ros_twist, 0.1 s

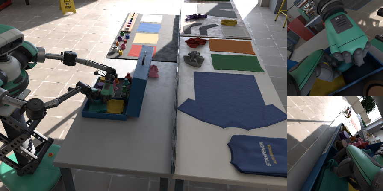R 504 178 848, 17 3 -99, -3 100 3, 5, tips 13 31 125, 22 51 125, 8 51 127, -10 43 56, -22 42 51. L 581 181 849, -12 -3 -99, -3 100 -3, 5, tips 17 -32 125, 24 -51 126, 5 -52 125, -10 -43 56, -22 -42 51. Base. Camera 1120 -1282 2002, -14 80 -58, 98 17 0

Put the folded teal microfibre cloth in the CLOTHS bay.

right_twist: {linear: {x: 0.002, y: 0.004, z: -0.002}, angular: {x: 0.00, y: 0.00, z: 0.00}}
right_gripper: {position: 0.000}
right_thumb: {thumb_x: 0.000, thumb_y: 0.000, thumb_z: 0.000}
right_index: {index_x: 0.000, index_y: 0.000, index_z: 0.000}
right_middle: {middle_x: 0.000, middle_y: 0.000, middle_z: 0.000}
right_ring: {ring_x: 0.000, ring_y: 0.000, ring_z: 0.000}
right_little: {little_x: 0.000, little_y: 0.000, little_z: 0.000}
left_twist: {linear: {x: 0.001, y: 0.005, z: -0.004}, angular: {x: 0.00, y: 0.00, z: 0.00}}
left_gripper: {position: 0.000}
left_thumb: {thumb_x: 0.000, thumb_y: 0.000, thumb_z: 0.000}
left_index: {index_x: 0.000, index_y: 0.000, index_z: 0.000}
left_middle: {middle_x: 0.000, middle_y: 0.000, middle_z: 0.000}
left_ring: {ring_x: 0.000, ring_y: 0.000, ring_z: 0.000}
left_little: {little_x: 0.000, little_y: 0.000, little_z: 0.000}
cmd_vel: {linear: {x: 0.000, y: 0.000}, angular: {z: 0.00}}
